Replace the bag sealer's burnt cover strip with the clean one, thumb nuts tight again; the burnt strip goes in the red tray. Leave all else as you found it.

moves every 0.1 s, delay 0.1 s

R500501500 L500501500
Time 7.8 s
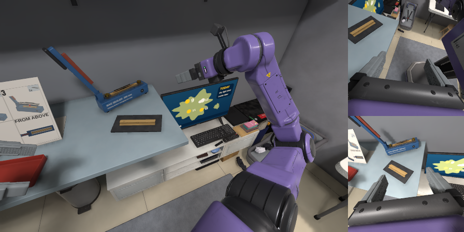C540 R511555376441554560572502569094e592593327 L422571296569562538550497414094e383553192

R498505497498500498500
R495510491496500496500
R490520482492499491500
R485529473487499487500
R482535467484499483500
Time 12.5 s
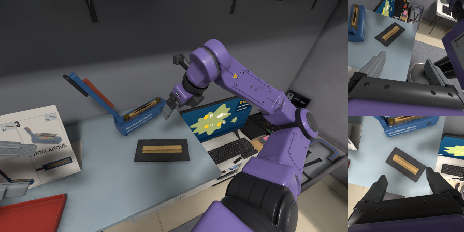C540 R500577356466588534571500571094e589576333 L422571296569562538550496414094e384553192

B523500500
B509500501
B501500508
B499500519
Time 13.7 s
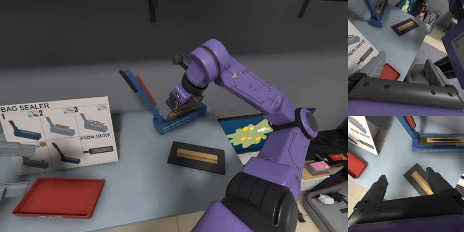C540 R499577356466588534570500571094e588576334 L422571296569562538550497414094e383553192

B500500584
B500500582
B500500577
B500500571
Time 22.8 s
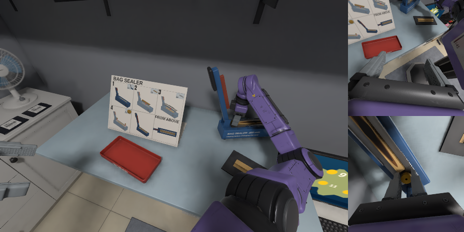C540 R577629395500600500476500403026e596603317 L422571296569562538550497414094e383553193

R499501504500429500500
R499501504500430500500e507480501
R498501503500434500500
R499501503500453499500
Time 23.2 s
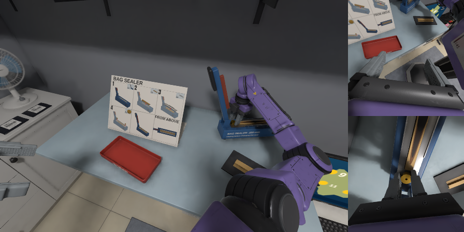C540 R576629396499600500557501418026e598597317 L422571296569562538550497414094e383553193

R499501502500479499510
R500501500500516500507
R501501499500545500500
R502502497500564500500
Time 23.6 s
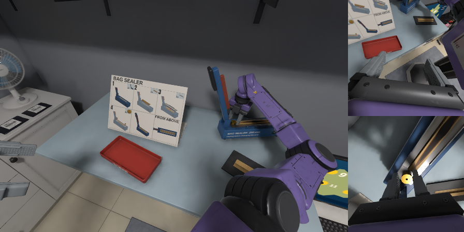C540 R576629396499600500571501430033e599594317 L422571296569562538550497414094e383553192

R502502497500569500500
R501501496500570500500
R500501496500570500500
R499501497500570500500
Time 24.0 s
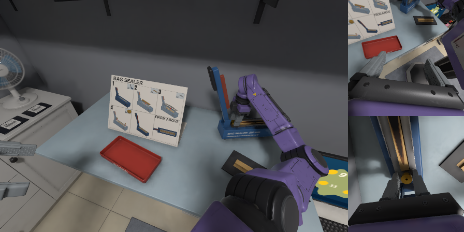C540 R577629395500600500497500400033e597600317 L422571296569562538550497414094e383553192

R498501497500566500500e494510501
R498501498500547500500
R499501499500520500483
R501502500500484500500
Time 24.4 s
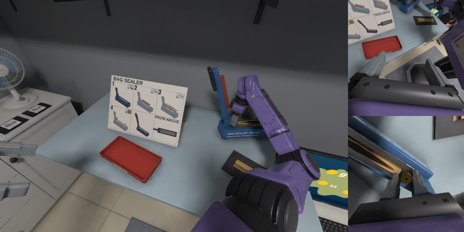C540 R576629394500600500433500426033e595605317 L422571296569562538550497414094e383553192

R501501502500455500500
R501501503499437499500
R501501503499430499500
R500501504499429499500
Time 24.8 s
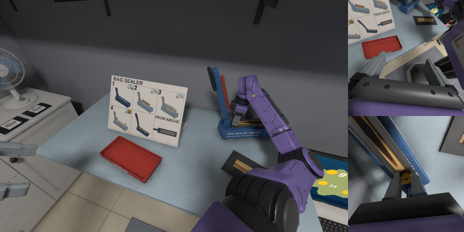C540 R577629395500600500476500403026e596603317 L422571296569562538550497414094e383553193

R500501504500429500500
R499501504500430500500
R498501504500434500500
R499501503500453500500
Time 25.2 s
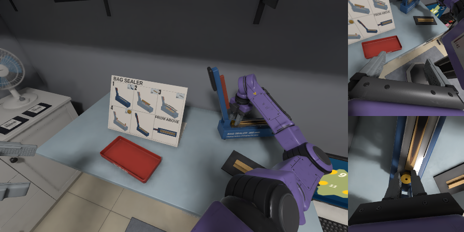C540 R576629396499600500557500418026e598597317 L422571296569562538550497414094e383553193

R499501502500479500510
R501501501500516500508e501499499
R501502499500545500500
R502501497501564499500
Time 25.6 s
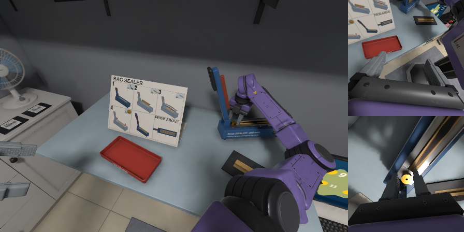C540 R576629396499600500571500430034e599595317 L422571296569562538550497414094e383553192

R501501496500570500500
R501501496500570500500
R500501497500570500500
R499502497500570500500
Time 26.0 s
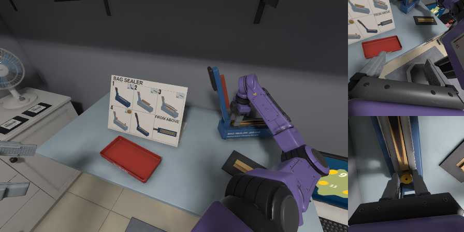C540 R577629395500600500497500400034e597599317 L422571296569562538550497414094e383553192

R498501497500566500500
R498502497500547500500
R499501499500524500500
hold
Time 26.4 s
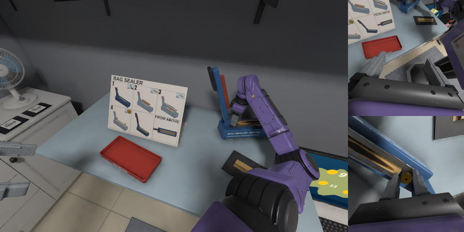C540 R576629394500600500433500426034e595605317 L422571296569562538550497414094e383553192

hold
hold
R501500501500477500483
R502500502499453500500e508484499
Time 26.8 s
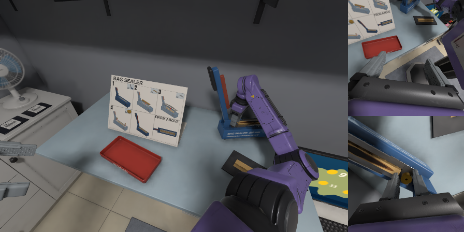C540 R576629394500600500432500427031e594605317 L422571296569562538550497414094e383553192

R502500503499435500500
R501500503500430500500
R501500504500429500500
R499500504500429500500
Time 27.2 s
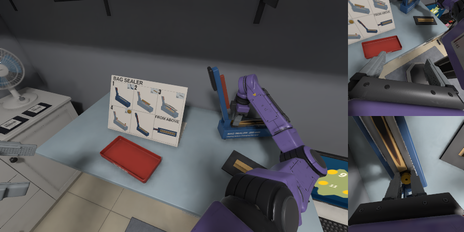C540 R577629395500600500498500400025e597600317 L422571296569562538550497414094e383553192

R499500504500430499490
R498500503500434499500
R499500503500453500500
R499500501500479500510
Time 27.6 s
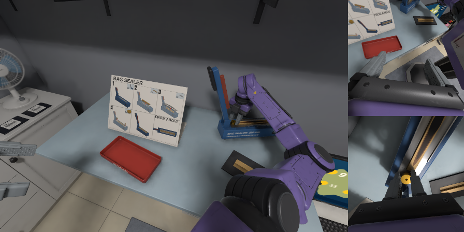C540 R576629396500600500571500430024e598596317 L422571296569562538550497414094e383553192

R501500500500516500509e500499500
R502501498500545500500
R502502497500564500500
R501502496500570500500
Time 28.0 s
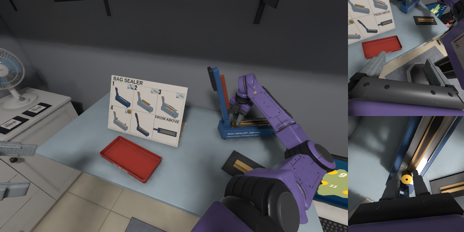C540 R577629396500600500557500418033e599595317 L422571296569562538550497414094e383553192

R500501497500570499500
R500501497500570500500
R499501497500570500500e495511501
R498501497500566500500
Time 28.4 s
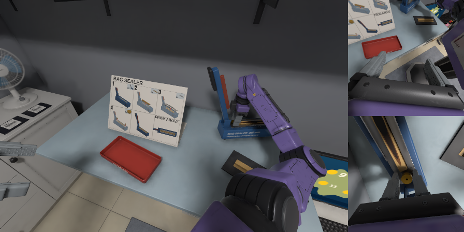C540 R577629394500600500477500403033e597601317 L422571296569562538550497414094e383553192

R499501497500547500500
R499501499500520500483
R501501500500484500500
R501501502500455500500
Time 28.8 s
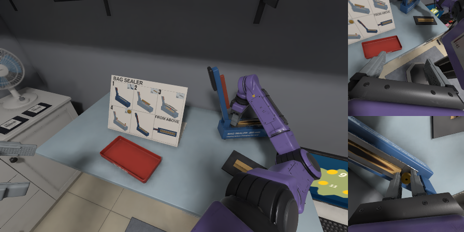C540 R577629394500600500433500426025e595604317 L422571296569562538550497414094e383553192

R501501503500437500500
R501501504500430499500
R500501504500429499500
R500501504500430499500
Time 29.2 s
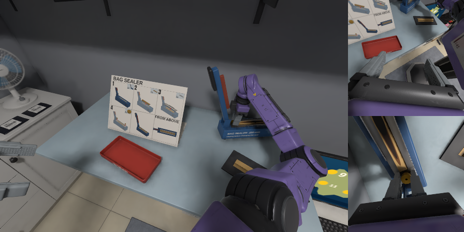C540 R577629395499600500498500400025e597600317 L422571296569562538550497414094e383553193

R499501504500430500500
R498501503500434500500
R499501503500453500500
R499501501500479500510
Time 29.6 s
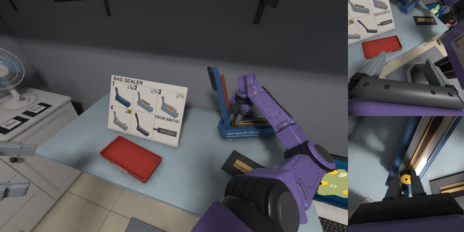C540 R576629396500600500571500430024e599595317 L422571296569562538550497414094e383553193

R501501500500516500509e500499500
R502501499500545500500
R502502498500564500500
R501502496500569500500
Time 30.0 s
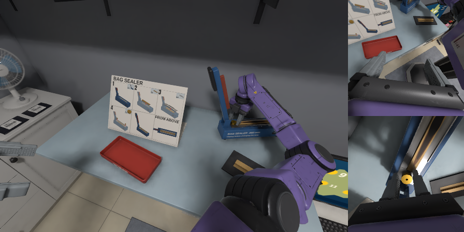C540 R577629396500600500557500418033e599595317 L422571296569562538550497414094e383553192

R500501496500570500500
R500501496500570500500
R499501497500570500500
R498501497500566500500e495510501
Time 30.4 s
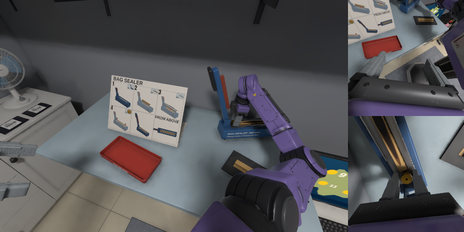C540 R577629394500600500477500403033e597601317 L422571296569562538550497414094e383553192

R498501498500547500500
R499501499500521500483
R501501500500484500500
R501501502499455500500
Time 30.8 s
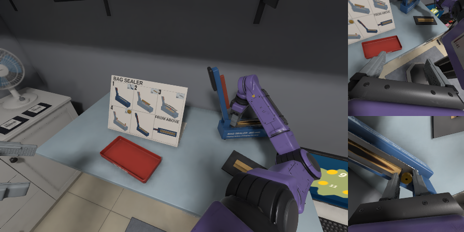C540 R576629394500600500433500426025e595604317 L422571296569562538550497414094e383553192

R502501503499436499500
R501501504500430499500
R501501504500429500500
R500501504500429500490
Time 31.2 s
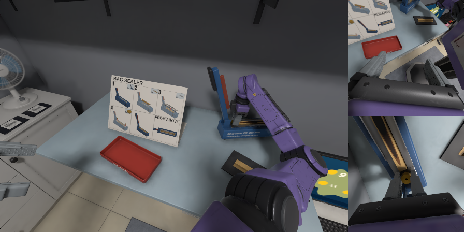C540 R577629395500600500497500400024e597600317 L422571296569562538550497414094e383553193

R499501504500429500500
R499501504500433499500
R499501503500453499500
R500502502500480499510
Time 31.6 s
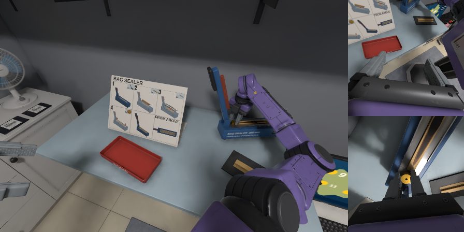C540 R576629396500600500572500430024e599595317 L422571296569562538550497414094e383553193

R501502501500516500509
R502501499500545500500e499505499
R502501497500563500500
R501501496500569500500
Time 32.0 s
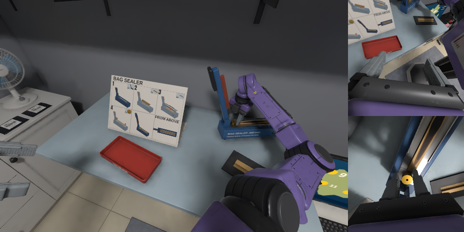C540 R577629396500600500556500417033e599595317 L422571296569562538550497414094e383553192

R500501496500570500500
R500501496500570500500
R499501496500570500500
R498501497500566500500
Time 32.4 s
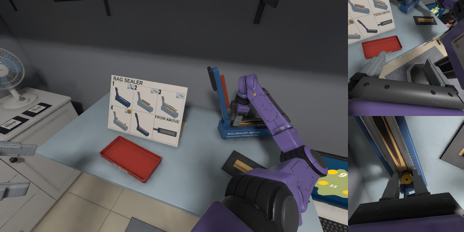C540 R577629394500600500477500403033e597600317 L422571296569562538550497414094e383553192

R498501498500547500500
R499501499
R500501499500507500500
hold
